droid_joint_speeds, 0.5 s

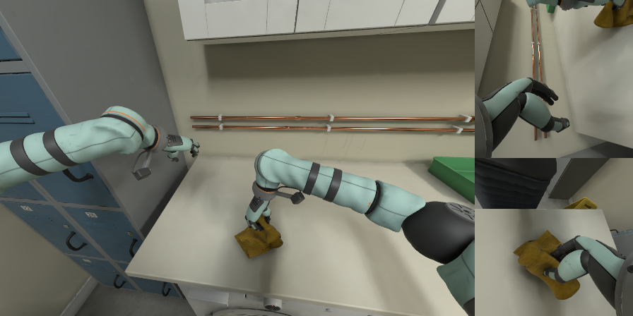R joints 92 24 -67 82 127 -104 -21, 463 38 57, 25 -31 -92, -57 72 -40, 8, tips 12 29 104, 19 49 105, 4 51 105. L joints 73 94 -44 123 90 -67 19, 524 297 225, 47 34 -81, -67 74 -8, 39, tips 12 -13 105, 18 -65 105, 3 -65 106. Torso joints 214. Base. Head 15 24. Camera 167 25 481, 81 23 -54, 25 -97 -4

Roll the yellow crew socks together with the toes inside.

[0.30, -0.25, -0.35, 0.03, -0.15, -0.18, 0.41, 1.00, -0.001, -0.017, 0.012, 0.002, 0.011, 0.007, 0.000, 0.006, 0.005, 0.00, 0.00, 0.00, 0.00, 0.00, 0.00, 0.00, 0.51, 0.000, 0.000, 0.000, 0.000, 0.000, 0.000, 0.000, 0.000, 0.000, 0.000, 0.000, 0.000, 0.000, 0.00, 0.00]
